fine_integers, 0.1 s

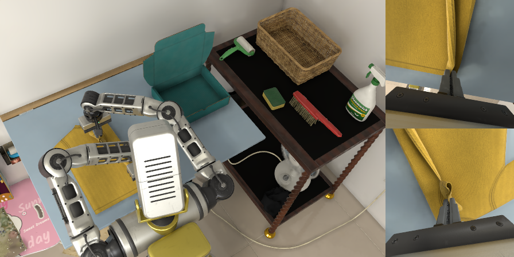R 531 7 56, 0 0 -100, -2 100 0, 3. L 275 -59 35, 0 0 -100, 1 -100 0, 4. Base. Camera -394 256 1460, 45 -35 -82, -53 -85 7
53087,739,5609,-348,31397,-24,307,27536,-5924,3519,-31415,-232,-11,354,0,0,0

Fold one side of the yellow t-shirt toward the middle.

53142,1320,3878,-369,31399,4,273,27551,-5649,2929,-31420,-233,-8,36,0,2,2
